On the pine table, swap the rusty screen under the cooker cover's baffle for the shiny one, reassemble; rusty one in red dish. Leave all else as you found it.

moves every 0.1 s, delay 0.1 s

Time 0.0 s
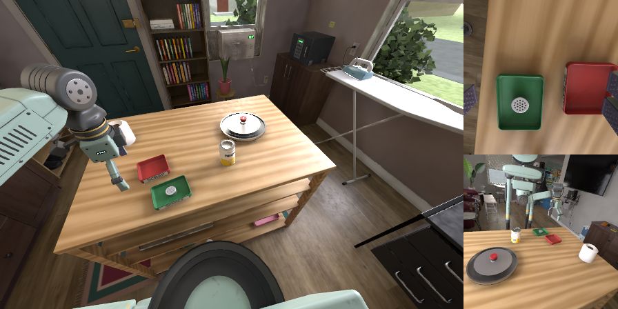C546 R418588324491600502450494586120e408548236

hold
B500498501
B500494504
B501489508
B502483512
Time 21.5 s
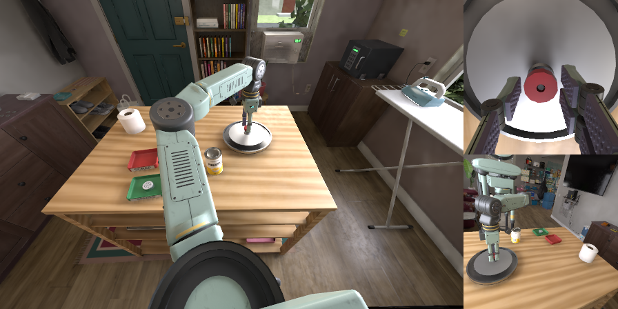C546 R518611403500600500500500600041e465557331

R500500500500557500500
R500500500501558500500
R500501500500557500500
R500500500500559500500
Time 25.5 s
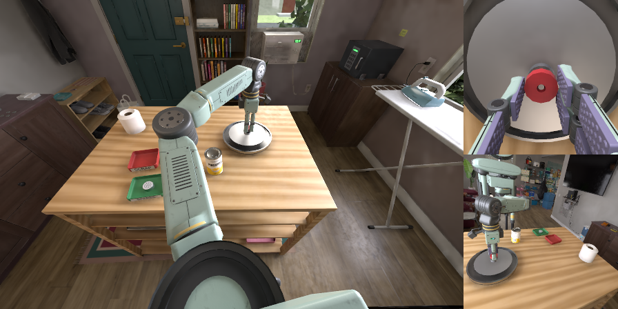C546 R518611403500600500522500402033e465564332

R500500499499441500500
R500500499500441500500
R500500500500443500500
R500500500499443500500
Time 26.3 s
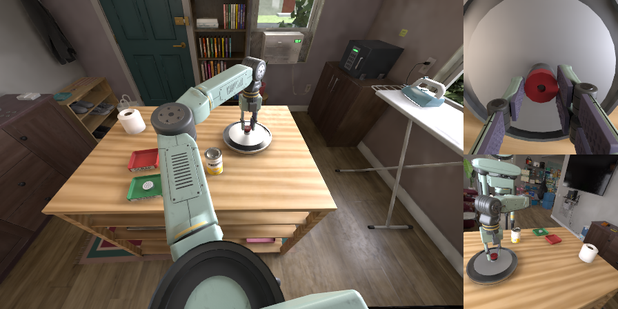C546 R518611403500600500595500533033e465560331

R500500500500443500500
R500500500500441500500
R500500500500442500500
R500499500500442500500
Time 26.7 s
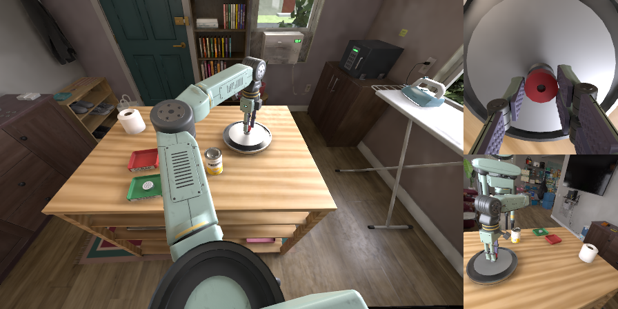C546 R518611403500600500540500592033e465558331

R500499500500443500500
R500499500500443500500
R500499500500449500500e500498499
R500499500500459500500
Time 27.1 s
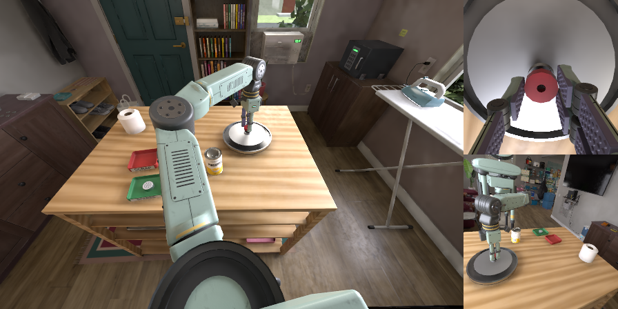C546 R518611403500600500461500592033e465556330

R500499500500475500500
hold
hold
hold
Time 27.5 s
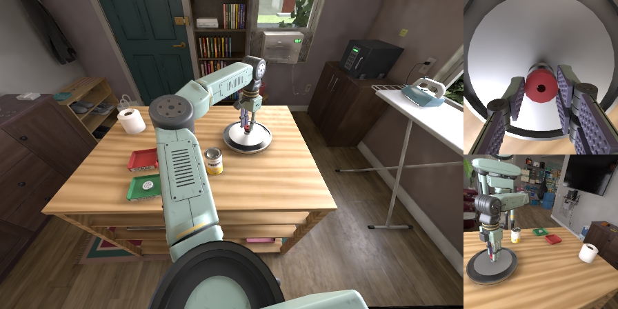C546 R518610403500600500435500576033e465555330

R500496500
R500491499500501500500
R501489493500505500500
R502489484500510500500
R503492472500516500500
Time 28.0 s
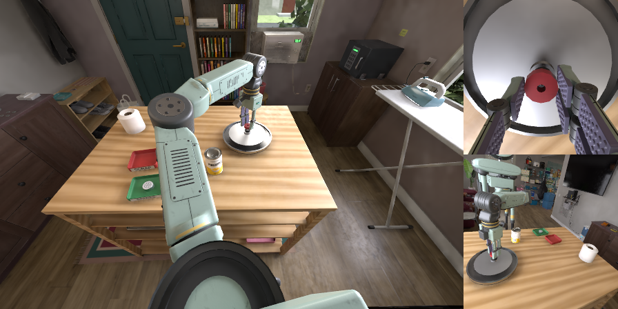C546 R519607402500600500438500578033e465554330

R503495462500522500500
R504497453500526500500
R505499449499528500500
R506504448498530500500
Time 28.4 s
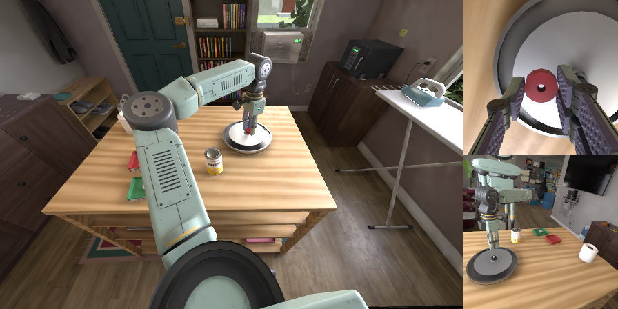C546 R520605387500600501463499593033e455550324

R506510449498530500500e478507488
R505520454499529500500e480513491
R504527462499527500500e484517495
R503530475499523500500
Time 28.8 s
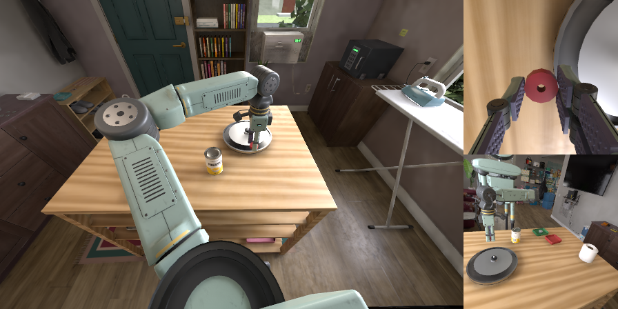C546 R522609366500600501505499600033e446552318

R502530485499520500500
R500524493499514500500
R500517498500509500500
R500510500500505500500
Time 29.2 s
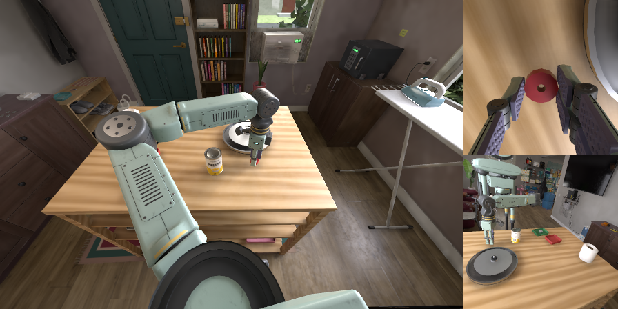C546 R523621359500600500533500594033e443559318

R500506500
R500502500
hold
R500500500
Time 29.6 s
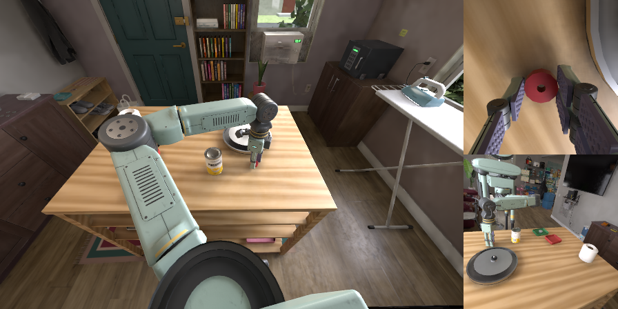C546 R523624359500600500537500593033e442561319

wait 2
R500502500
R500504500
R500505500
R500504500
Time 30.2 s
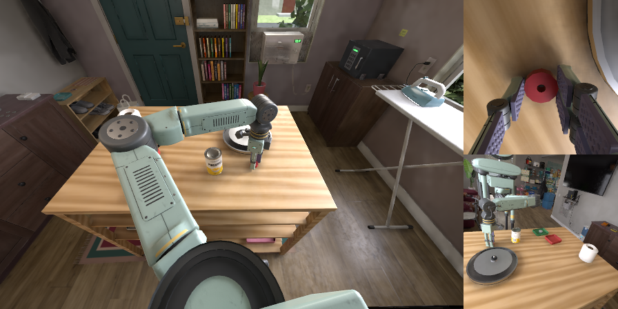C546 R523625359500600500537500593033e442561319

R500504500
R500500500
hold
hold
hold
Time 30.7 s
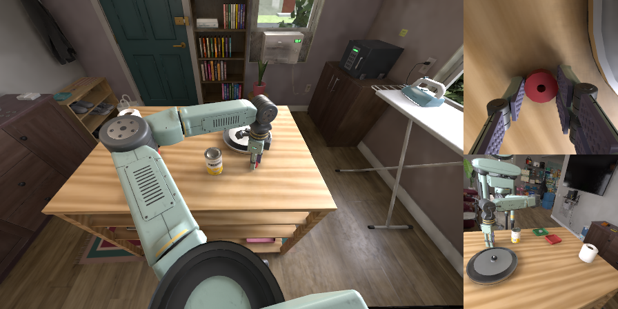C546 R523625359500600500537500593033e442561319

hold
hold
R500500500500500500510
hold
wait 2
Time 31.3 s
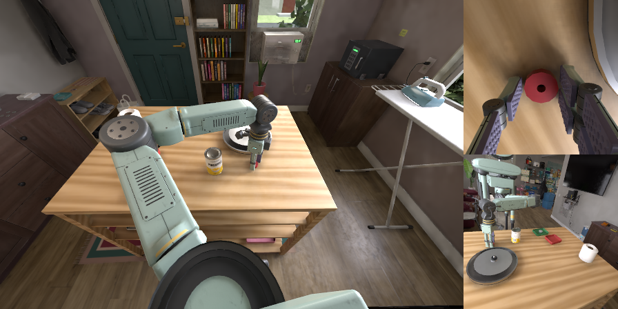C546 R523625359500600500537500593042e442561319

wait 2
R500496500
R500490500501501500495
R500480502502507500500
R500473504503515499500
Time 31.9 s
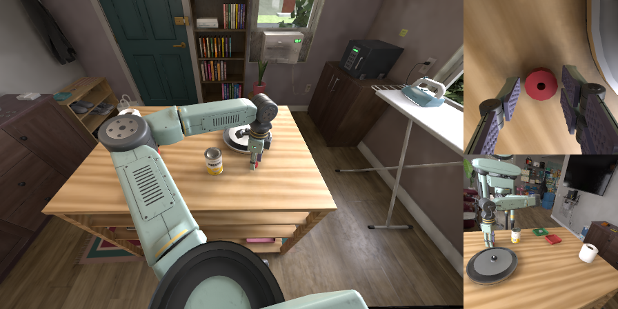C546 R523624359500600500537500593042e442560318

R499467512504524500500
R498466522506529500500
R497471533507533501500
R496481540507533502500
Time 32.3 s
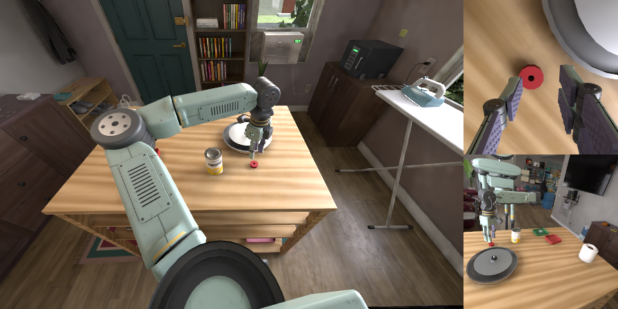C546 R523611364501600506564494577038e443556317

R496490544507533503500
R495496547508533504500
R495500547509533505500
R496501545508532505500
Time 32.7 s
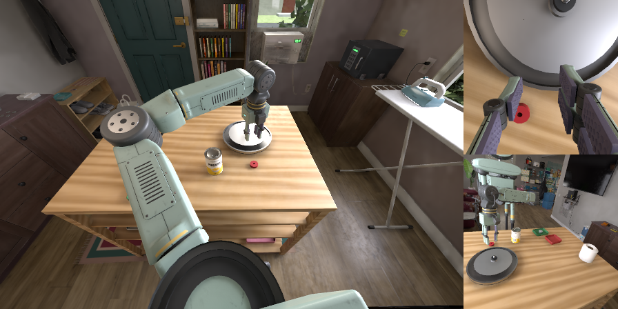C546 R521605382503599515592492538038e446557320

R496501540507529505500
R497501534507524505500
R497501525506517504500
R499501517504511503500
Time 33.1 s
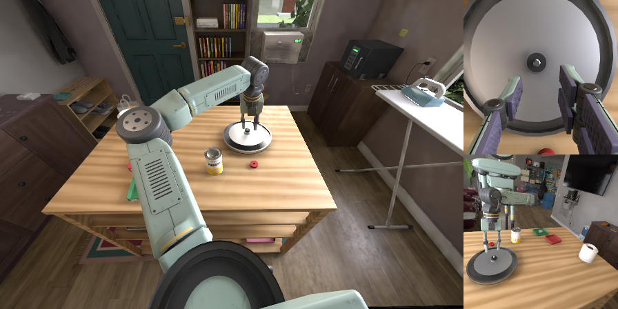C546 R519605398504597523600497497038e451559324

R499501510502506502500
R500500506
hold
hold
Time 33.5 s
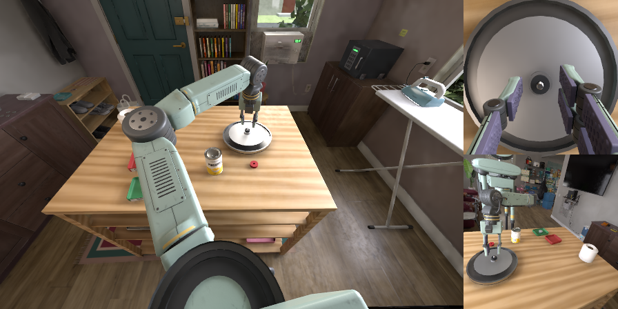C546 R519605404503597526599500486038e453559325

hold
R500503500
R500507500
R500512500
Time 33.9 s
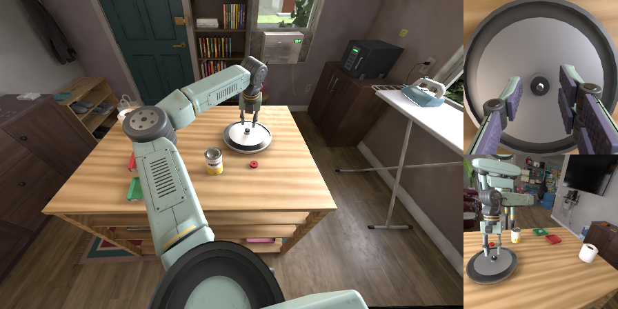C546 R519606404503596526599500486038e453559325

R500515500
R500514500
R500511500
R499506500
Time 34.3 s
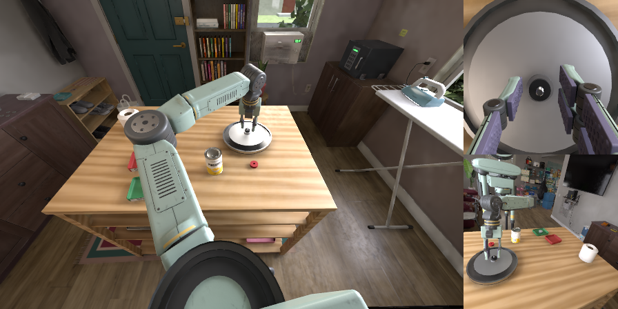C546 R519612404503596526599500486038e452562325

R499504500
R500502500
hold
R500500500500500500481
